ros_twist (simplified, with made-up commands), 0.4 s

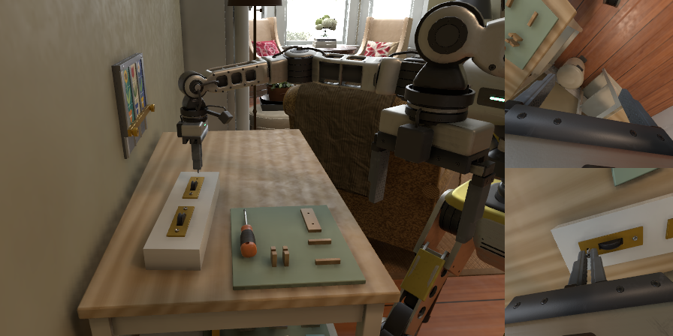R 437 -578 100, 0 1 -100, 63 78 1, 8. L 463 51 249, 0 0 -100, 0 100 0, 110. Base. Camera 878 272 483, -54 -75 -39, -81 59 0

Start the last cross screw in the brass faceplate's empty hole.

right_twist: {linear: {x: 0.005, y: -0.014, z: -0.010}, angular: {x: 0.00, y: 0.01, z: 0.08}}
right_gripper: {position: 0.000}
left_twist: {linear: {x: 0.000, y: 0.000, z: 0.000}, angular: {x: 0.00, y: 0.00, z: 0.00}}
left_gripper: {position: 0.110}
cmd_vel: {linear: {x: 0.000, y: 0.000}, angular: {z: 0.000}}
